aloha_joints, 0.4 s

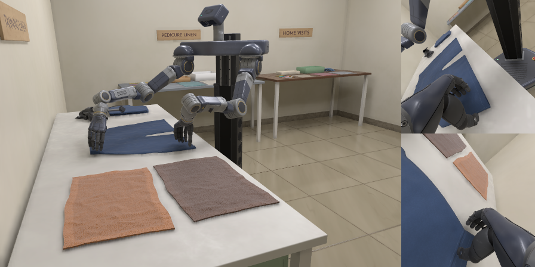R joints 26 68 -41 29 61 -59 -58, 722 -316 837, 12 -14 -98, 77 64 0, 55, tips 15 12 124, 21 82 125, 4 82 125, -12 82 122, -27 85 109. L joints -2 56 -21 47 55 -112 -103, 512 38 839, 0 0 -100, 65 76 0, 55, tips 15 -12 124, 21 -82 126, 4 -82 125, -12 -82 122, -27 -85 109. Torso joints 539. Base. Camera 1753 747 1301, -85 -44 -28, -45 89 -3
[-0.034, 0.973, -0.373, 0.823, 0.951, -1.954, -1.789, 0.57, 0.015, -0.012, 0.124, 0.021, -0.082, 0.126, 0.004, -0.082, 0.125, -0.012, -0.082, 0.122, -0.027, -0.085, 0.109, 0.457, 1.179, -0.717, 0.501, 1.068, -1.030, -1.014, 0.57, 0.015, 0.012, 0.124, 0.021, 0.082, 0.125, 0.004, 0.082, 0.125, -0.012, 0.082, 0.122, -0.027, 0.085, 0.109, 0.539, 0.000, 0.000, 0.000]

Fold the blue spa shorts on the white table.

[-0.036, 0.963, -0.377, 0.808, 0.945, -1.933, -1.806, 0.57, 0.015, -0.011, 0.124, 0.021, -0.082, 0.126, 0.004, -0.082, 0.125, -0.012, -0.082, 0.122, -0.027, -0.085, 0.109, 0.438, 1.182, -0.713, 0.448, 1.063, -0.982, -1.041, 0.57, 0.015, 0.011, 0.124, 0.021, 0.082, 0.126, 0.004, 0.082, 0.125, -0.012, 0.083, 0.122, -0.027, 0.085, 0.109, 0.539, 0.000, 0.000, 0.000]
